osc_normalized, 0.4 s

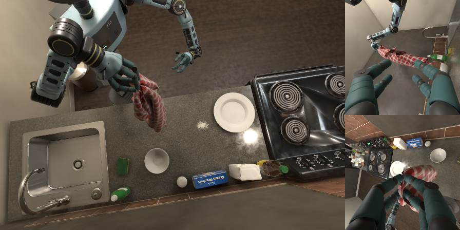R 501 -166 1578, 60 18 -78, -45 -73 -51, 0, tips 19 -5 132, 19 11 132, -19 8 132, -19 -9 132. L 445 160 1109, -4 -87 48, 2 -49 -87, 44, tips 19 30 131, 19 -30 131, -19 -30 131, -19 30 131. Camera 740 -278 2153, -13 17 -98, 81 59 -1

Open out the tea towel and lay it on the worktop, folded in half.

[-0.250, 0.371, 0.187, 0.240, 0.093, -0.094, 1.00, 0.000, 0.000, 0.000, 0.000, 0.000, 0.000, 0.000, 0.000, 0.000, 0.000, 0.000, 0.000, 0.013, -0.134, -0.034, -0.043, 0.112, -0.137, 0.21, 0.000, 0.000, 0.000, 0.000, 0.000, 0.000, 0.000, 0.000, 0.000, 0.000, 0.000, 0.000]
